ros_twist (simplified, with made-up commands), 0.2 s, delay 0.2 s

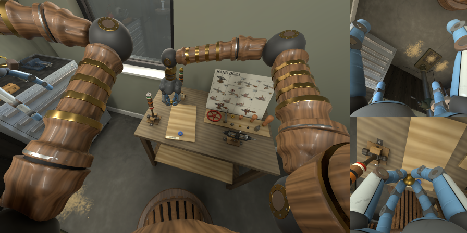R 681 -44 191, 0 0 -100, -73 -69 0, 21, tips 0 -19 179, 21 0 179, 0 22 180, -20 0 179. L 490 532 427, 5 1 -100, -56 -83 -4, 195, tips 0 110 179, 110 0 179, 0 -110 179, -110 0 179. Camera 113 -8 761, 61 -7 -79, -10 -99 0

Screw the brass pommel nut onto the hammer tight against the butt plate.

right_twist: {linear: {x: 0.014, y: 0.155, z: 0.160}, angular: {x: -0.01, y: 0.01, z: 0.16}}
right_gripper: {position: 0.006}
right_thumb: {thumb_x: 0.000, thumb_y: 0.000, thumb_z: 0.000}
right_index: {index_x: 0.000, index_y: 0.000, index_z: 0.000}
right_middle: {middle_x: 0.000, middle_y: 0.000, middle_z: 0.000}
right_ring: {ring_x: 0.000, ring_y: 0.000, ring_z: 0.000}
left_twist: {linear: {x: 0.000, y: 0.000, z: 0.000}, angular: {x: 0.00, y: 0.00, z: 0.00}}
left_gripper: {position: 0.195}
left_thumb: {thumb_x: 0.000, thumb_y: 0.000, thumb_z: 0.000}
left_index: {index_x: 0.000, index_y: 0.000, index_z: 0.000}
left_middle: {middle_x: 0.000, middle_y: 0.000, middle_z: 0.000}
left_ring: {ring_x: 0.000, ring_y: 0.000, ring_z: 0.000}
